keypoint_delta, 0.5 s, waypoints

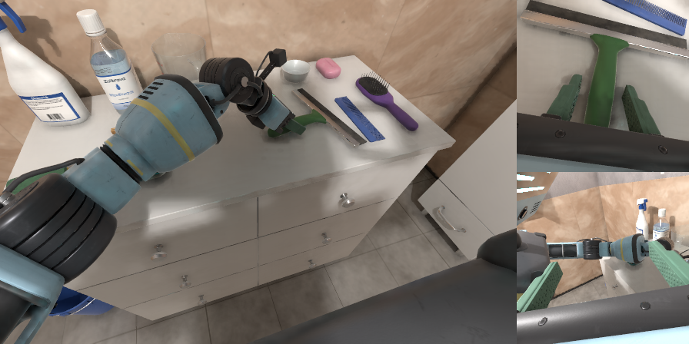R 196 46 140, -99 7 14, 14 -3 99, 110. L 78 358 438, 63 70 34, 48 0 -88, 52. Camera 1230, 0 78 63, 100 0 0

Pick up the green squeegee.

L500503500481500535519500465
